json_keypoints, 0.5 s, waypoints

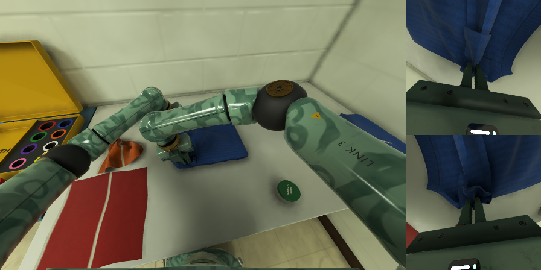R 445 65 845, 6 -29 -95, 19 -93 30, 7. L 650 105 844, 32 -35 -88, -19 88 -42, 7. Base. Head 0 49. Camera 173 0 1301, 66 0 -75, 0 -100 0
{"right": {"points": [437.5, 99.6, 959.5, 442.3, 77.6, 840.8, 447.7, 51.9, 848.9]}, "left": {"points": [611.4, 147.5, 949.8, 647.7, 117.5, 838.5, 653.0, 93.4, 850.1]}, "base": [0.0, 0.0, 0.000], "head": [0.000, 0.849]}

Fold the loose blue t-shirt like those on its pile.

{"right": {"points": [435.7, 106.3, 949.0, 441.5, 80.1, 831.2, 446.8, 54.8, 840.3]}, "left": {"points": [609.8, 156.1, 937.7, 647.2, 119.4, 829.1, 652.0, 97.9, 840.9]}, "base": [0.0, 0.1, 0.000], "head": [-0.002, 0.849]}
